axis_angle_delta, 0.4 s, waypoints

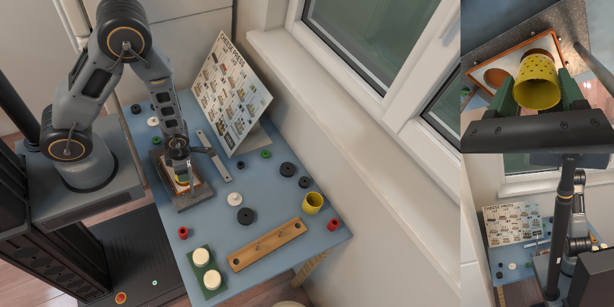R 316 -37 102, 0 1 -100, -18 -98 -1, 59. Base. Camera 203 -597 965, 27 52 -81, 91 -42 3

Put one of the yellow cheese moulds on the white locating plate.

position: 0.0 0.0 -0.6; gripper: 4.9
